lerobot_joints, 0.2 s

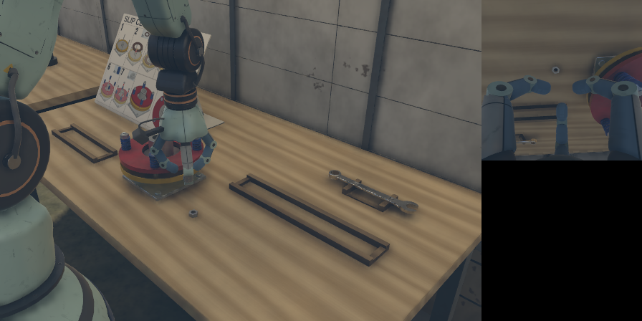R joints -18 21 129 -4 22 -35, 345 123 93, 2 2 -100, 54 84 3, 36, tips 0 -26 132, 23 13 132, -22 13 132. Torso joints 285. Base. Camera -112 -504 544, 61 63 -48, 72 -70 0
{"j1.pos": -18.3, "j2.pos": 20.7, "j3.pos": 128.8, "j4.pos": -4.4, "j5.pos": 22.0, "j6.pos": -34.9, "grip.pos": 25, "thumb_x.pos": 0.0, "thumb_y.pos": -26.2, "thumb_z.pos": 132.0, "index_x.pos": 22.6, "index_y.pos": 12.7, "index_z.pos": 132.4, "middle_x.pos": -22.1, "middle_y.pos": 13.1, "middle_z.pos": 132.4, "t1.pos": 285.1, "forward.pos": 0.0, "left.pos": 0.0, "turn_left.pos": 0.0}

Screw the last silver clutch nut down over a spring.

{"j1.pos": -17.1, "j2.pos": 26.7, "j3.pos": 128.0, "j4.pos": -7.0, "j5.pos": 18.4, "j6.pos": -45.2, "grip.pos": 25, "thumb_x.pos": 0.0, "thumb_y.pos": -26.1, "thumb_z.pos": 132.0, "index_x.pos": 22.7, "index_y.pos": 12.7, "index_z.pos": 132.3, "middle_x.pos": -22.3, "middle_y.pos": 13.1, "middle_z.pos": 132.3, "t1.pos": 285.1, "forward.pos": 0.1, "left.pos": 0.0, "turn_left.pos": 0.0}
